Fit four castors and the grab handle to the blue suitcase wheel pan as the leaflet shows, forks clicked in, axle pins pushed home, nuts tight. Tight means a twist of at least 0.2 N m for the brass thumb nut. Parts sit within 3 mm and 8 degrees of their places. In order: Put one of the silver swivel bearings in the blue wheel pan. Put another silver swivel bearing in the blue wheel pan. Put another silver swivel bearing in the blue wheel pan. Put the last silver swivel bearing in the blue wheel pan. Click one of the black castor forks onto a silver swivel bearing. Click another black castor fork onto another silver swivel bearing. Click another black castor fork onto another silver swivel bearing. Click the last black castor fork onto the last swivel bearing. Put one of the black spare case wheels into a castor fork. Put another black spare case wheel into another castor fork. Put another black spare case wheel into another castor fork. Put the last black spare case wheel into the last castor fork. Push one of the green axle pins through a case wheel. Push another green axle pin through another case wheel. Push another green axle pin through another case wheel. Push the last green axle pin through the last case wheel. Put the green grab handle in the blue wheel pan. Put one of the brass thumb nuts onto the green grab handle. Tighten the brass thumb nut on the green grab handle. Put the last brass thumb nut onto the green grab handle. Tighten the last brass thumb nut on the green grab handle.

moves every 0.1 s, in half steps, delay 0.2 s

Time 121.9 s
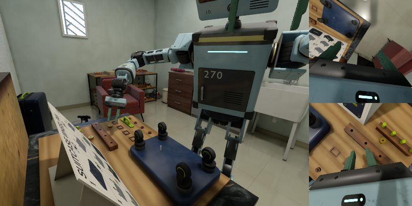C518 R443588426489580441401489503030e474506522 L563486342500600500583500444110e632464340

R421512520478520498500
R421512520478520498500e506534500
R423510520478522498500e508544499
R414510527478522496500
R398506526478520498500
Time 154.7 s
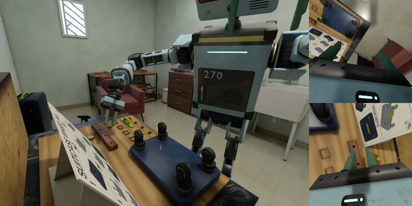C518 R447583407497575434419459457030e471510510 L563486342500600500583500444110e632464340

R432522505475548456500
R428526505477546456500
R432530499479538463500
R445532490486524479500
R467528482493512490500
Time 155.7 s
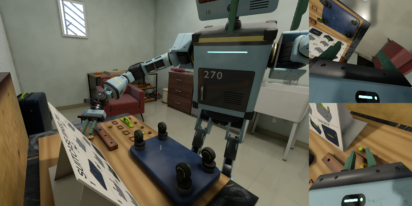C518 R422595405491558419401500511030e473527501 L563486342501600500583500444110e632464340

hold
R499506488
R498514478
R498518474
R496516476
R497512484
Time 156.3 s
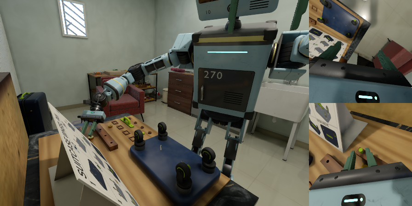C518 R421597402491558419401500511030e473529496 L563486342501600500583500444110e632464340

R499506492
hold
R500500498
hold
R500500500500500500470
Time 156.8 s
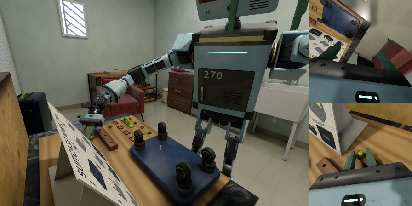C518 R421599399491558419401500511030e474531493 L563486342501600500583500444110e632464340

hold
R500500500
hold
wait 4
R502480500
R504456500502498500500
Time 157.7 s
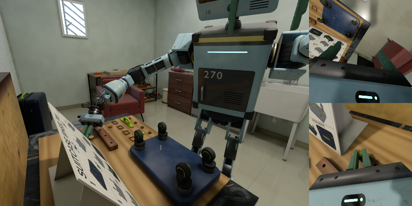C518 R421599399491558419401500511012e474531493 L563486342501600500583500444110e632464340

R522440502509488509500
R545442509516474523500
R557452514522462530500
R561466515529454536500
R563476515531450538500
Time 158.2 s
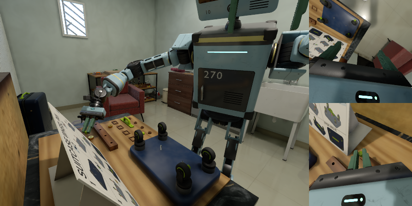C518 R427586400494563423401488498012e470517502 L563486342501600500583500444110e632464340

R563482517531450540500
R563484517531452540500
R561484517529452540500
R561486517529452538500
R561490517531452538500
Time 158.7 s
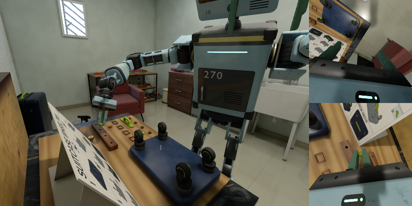C518 R445580405498582442423462449012e469508506 L563486342501600500583500444110e632464340

R561490517531452540500e495482490
R561490517529452540500e495486488
R559492518529452538500
R559494518531452538500
R559492516529452540500
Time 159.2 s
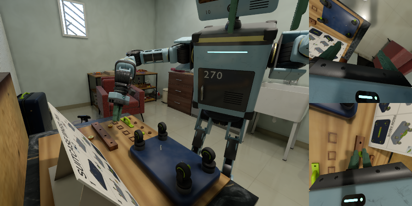C518 R462577410487592464471461412012e468505504 L563486342501600500583500444110e632465340

R561494515529452540500
R559496516529454540500
R559496516531454540500
R561496515531452540500
R563496513529454538500
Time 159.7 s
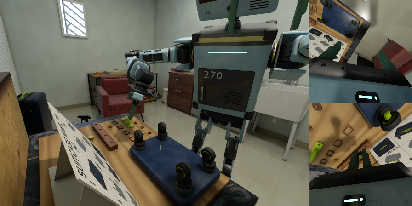C518 R478575415464591478524487404012e467507494 L563486342501600500583500444110e632464340

R573498517529456536500e506516415
R590502519527460534500e512520395
R608506520516474521500e523514374
R622514521507490508500e539508353
R624520521e560506339
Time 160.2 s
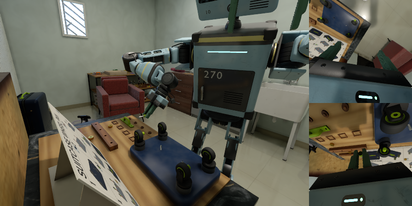C518 R502575420443580481560525424012e469511468 L563486342501600500583500444110e632464340

R618528519e581510344
R597534513e585514371
R568536501e572506410
R525530488e538486451
R490518479e503474488
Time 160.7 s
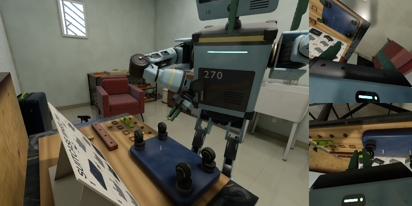C518 R529582424442579481560526425012e488514431 L563486342501600500583500445110e632464340

R481510481
R483502487
hold
R498500498
hold
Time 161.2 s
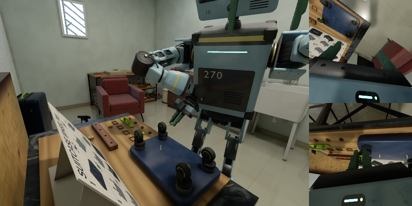C518 R526585420442579481560526424012e488510431 L563486342501600500583500444110e632464340

hold
R494500496
R487500493
R485500493
R487500493
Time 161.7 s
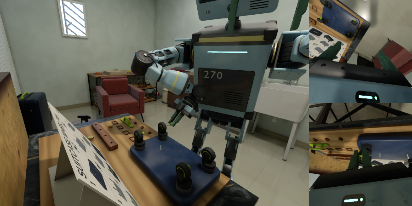C518 R525585419442579481560526424012e487509432 L563486342501600500583500444110e632464340

R487500491
R485500489
R485498487
R483500487
R485500489
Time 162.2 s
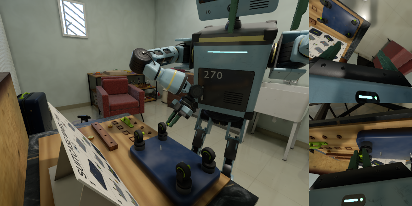C518 R521585416442579481560526424012e485506434 L563486342501600500583500444110e632464340

R487500491
R491500493
R494500494
hold
hold
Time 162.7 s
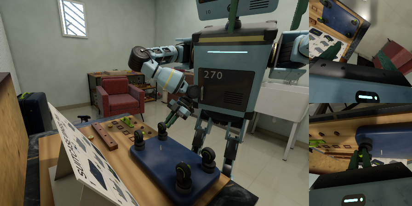C518 R518585414442579481560526424012e483504435 L563486342501600500583500444110e632464340

hold
R500500500500500500511
hold
hold
hold
R506490504500502500500
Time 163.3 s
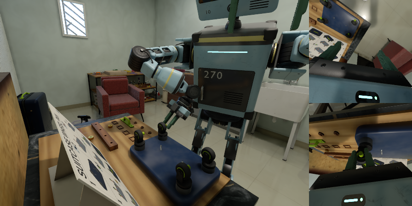C518 R518585414442579481560526424023e483504435 L563486342501600500583500444110e632464340

R521470508500508498500
R519462517496522496515
R502468528491542491500
R483484535489556487500
R469496538487564487500e467486547
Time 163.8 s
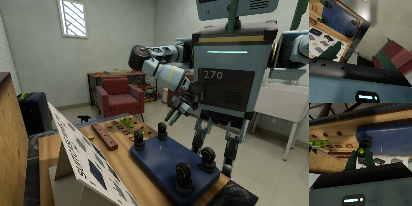C518 R521578418443581489547521414038e482504436 L563486342500600500583500444110e632464340

R463504539487566487500e466482553
R461504535485566487500e461494571
R462508535487568485500e460506583
R462508533487568485500e464504587
R462512533487566485500e469504591
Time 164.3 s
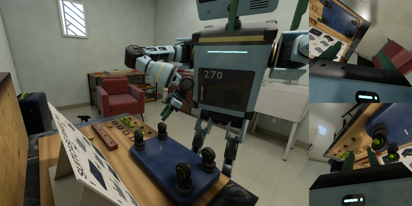C518 R513578427452587509495507400038e472502454 L563486342501600500583500444110e632464340

R462510531485564487500e475502592
R464510531485566487500e481504596
R462512531487566485500e488508603
R445514540489554489500
R418518556494534494500
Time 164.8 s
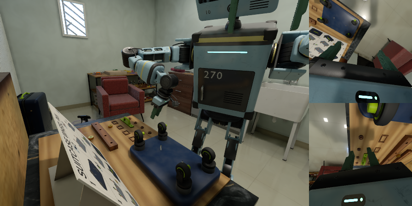C518 R503581435475595521437500422038e466504480 L563486342500600500583500444110e632464340

R399522566496516496500
R395522570
R395522570
R397520568
R410522561
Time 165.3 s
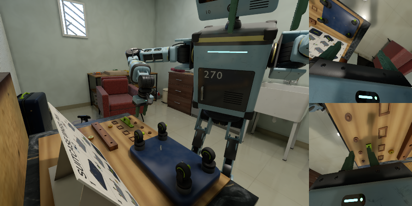C518 R479587452485597520421501439038e470502511 L563486342501600500583500444110e632464340

R437526545
R464524527
R485520511
R496512504
R500504500
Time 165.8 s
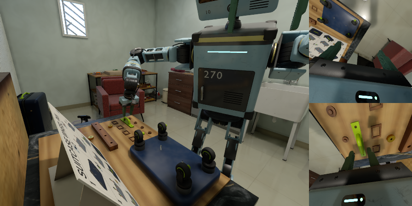C518 R461594464485597520421500438038e473501520 L563486342501600500583500444110e632464340

hold
hold
R498510502
R498522504
R496534506
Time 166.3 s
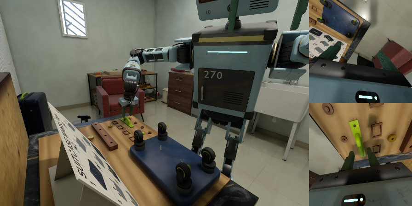C518 R460596465484597520421500438038e473502519 L563486342501600500583500444110e632464340

R495536508
R494526506
R498512502
hold
R500500500
